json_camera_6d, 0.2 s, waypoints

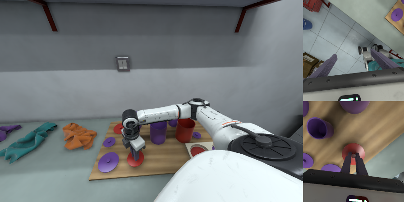R -86 293 537, 0 86 51, 66 38 -64, 16. L -394 211 -30, 0 86 51, 68 -38 63, 128. Base. Head -47 31. Camera 577, 0 -86 -51
{"right": {"position": [-0.086, 0.293, 0.537], "rotation": [0.749, -0.342, 0.567, 0.662, 0.385, -0.643], "gripper": 0.016}, "left": {"position": [-0.394, 0.211, -0.030], "rotation": [-0.735, -0.348, 0.581, 0.678, -0.378, 0.631], "gripper": 0.128}, "base": [0.000, 0.000, 0.000], "head": [-0.826, 0.539]}

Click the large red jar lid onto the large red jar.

{"right": {"position": [-0.068, 0.257, 0.527], "rotation": [0.750, -0.342, 0.566, 0.662, 0.385, -0.644], "gripper": 0.000}, "left": {"position": [-0.394, 0.211, -0.030], "rotation": [-0.735, -0.348, 0.581, 0.678, -0.378, 0.631], "gripper": 0.128}, "base": [0.000, 0.000, 0.000], "head": [-0.826, 0.540]}
